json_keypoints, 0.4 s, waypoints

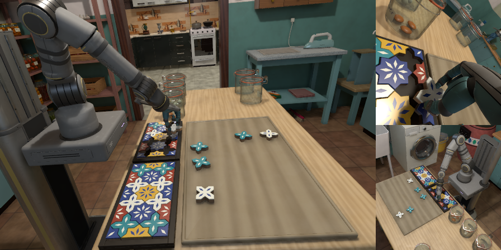R 398 49 837, 1 0 -100, 71 71 1, 16, tips 13 19 105, 13 58 105, 6 38 53. Base. Camera 491 -727 1223, -4 90 -44, 100 1 -8
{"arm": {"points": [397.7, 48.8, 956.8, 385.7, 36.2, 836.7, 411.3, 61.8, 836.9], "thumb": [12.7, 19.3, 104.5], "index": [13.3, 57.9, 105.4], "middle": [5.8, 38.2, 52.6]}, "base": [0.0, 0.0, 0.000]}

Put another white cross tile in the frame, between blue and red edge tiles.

{"arm": {"points": [378.6, 66.8, 949.0, 371.8, 60.3, 828.9, 386.6, 75.0, 829.1], "thumb": [13.6, 30.5, 102.3], "index": [14.5, 47.1, 102.8], "middle": [5.8, 37.7, 53.3]}, "base": [0.0, 0.1, 0.000]}
